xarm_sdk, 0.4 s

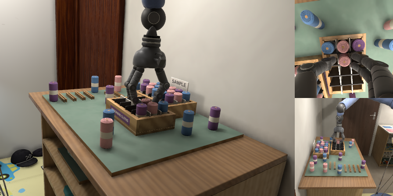R 717 -151 101, -1 0 -100, -99 -13 1, 43, tips 0 -34 176, 15 31 177, -15 32 178. Base. Camera 479 -918 339, 29 92 -28, 96 -28 8
arm.set_servo_cartesian([716.8, -150.9, 100.7, 179.6, -0.2, -82.4])
arm.set_gripper_position(239)
arm.move_thumb(0.0, -33.8, 176.4)
arm.move_index(15.2, 31.1, 177.5)
arm.move_middle(-15.2, 32.0, 178.1)
base.move(0.0, 0.0, 0.0)

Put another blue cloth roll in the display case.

arm.set_servo_cartesian([715.7, -151.7, 121.9, 179.6, -0.2, -82.4])
arm.set_gripper_position(245)
arm.move_thumb(0.0, -34.3, 176.3)
arm.move_index(15.2, 31.9, 177.4)
arm.move_middle(-15.2, 32.9, 178.0)
